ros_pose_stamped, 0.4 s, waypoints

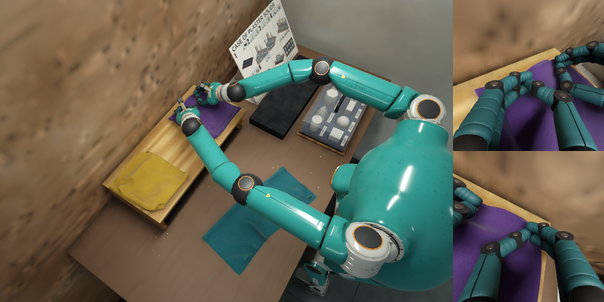R 813 -82 148, 83 -1 -56, 28 -86 43, 0, tips 0 -6 143, 12 4 145, -12 8 145. L 810 8 153, 64 -53 -55, -57 -81 12, 0, tips 0 0 142, 12 -2 145, -12 -2 144. Base. Camera 212 546 1121, 31 -41 -86, -83 -55 -4
right_pose: {position: {x: 0.8132, y: -0.0820, z: 0.1475}, orientation: {x: 0.853, y: 0.233, z: 0.450, w: 0.126}}
right_gripper: {position: 0.0000}
right_thumb: {thumb_x: 0.0000, thumb_y: -0.0055, thumb_z: 0.1431}
right_index: {index_x: 0.0115, index_y: 0.0043, index_z: 0.1454}
right_middle: {middle_x: -0.0115, middle_y: 0.0078, middle_z: 0.1453}
left_pose: {position: {x: 0.8098, y: 0.0081, z: 0.1526}, orientation: {x: 0.848, y: -0.240, z: 0.433, w: 0.191}}
left_gripper: {position: 0.0000}
left_thumb: {thumb_x: 0.0000, thumb_y: 0.0002, thumb_z: 0.1424}
left_index: {index_x: 0.0115, index_y: -0.0019, index_z: 0.1450}
left_middle: {middle_x: -0.0115, middle_y: -0.0017, middle_z: 0.1442}
base: {forward: 0.0000, left: 0.0000, turn_left: 0.000}

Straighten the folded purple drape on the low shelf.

right_pose: {position: {x: 0.8142, y: -0.0834, z: 0.1488}, orientation: {x: 0.858, y: 0.221, z: 0.450, w: 0.113}}
right_gripper: {position: 0.0131}
right_thumb: {thumb_x: 0.0000, thumb_y: -0.0188, thumb_z: 0.1461}
right_index: {index_x: 0.0115, index_y: 0.0169, index_z: 0.1471}
right_middle: {middle_x: -0.0115, middle_y: 0.0177, middle_z: 0.1468}
left_pose: {position: {x: 0.8097, y: 0.0073, z: 0.1545}, orientation: {x: 0.849, y: -0.240, z: 0.431, w: 0.191}}
left_thumb: {thumb_x: 0.0000, thumb_y: 0.0032, thumb_z: 0.1414}
left_index: {index_x: 0.0115, index_y: -0.0049, index_z: 0.1440}
left_middle: {middle_x: -0.0115, middle_y: -0.0057, middle_z: 0.1442}
base: {forward: 0.0001, left: 0.0002, turn_left: 0.000}
